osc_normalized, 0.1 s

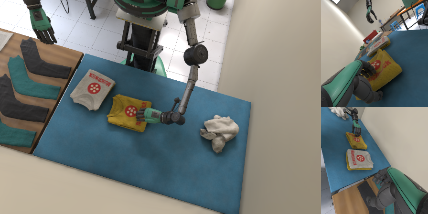R 368 -346 214, 0 1 -100, 81 59 1, 46, tips 15 16 124, 21 77 125, 4 77 125, -13 77 122, -28 79 109. L 564 212 28, 1 -34 -94, -2 94 -34, 54, tips 15 -12 124, 21 -81 125, 4 -82 125, -12 -82 122, -28 -84 109. Base. Camera 874 296 1031, -36 -2 -93, -28 95 9

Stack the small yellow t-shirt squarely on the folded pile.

[0.000, 0.000, 0.000, 0.000, 0.000, 0.000, 0.04, 0.000, 0.000, 0.000, 0.000, 0.000, 0.000, 0.000, 0.000, 0.000, 0.000, 0.000, 0.000, 0.000, 0.000, 0.000, 0.000, -0.008, -0.009, 0.045, 0.001, -0.003, 0.08, 0.000, 0.000, 0.000, 0.000, 0.000, 0.000, 0.000, 0.000, 0.000, 0.000, 0.000, 0.000, 0.000, 0.000, 0.000, 0.000, 0.000, 0.000]
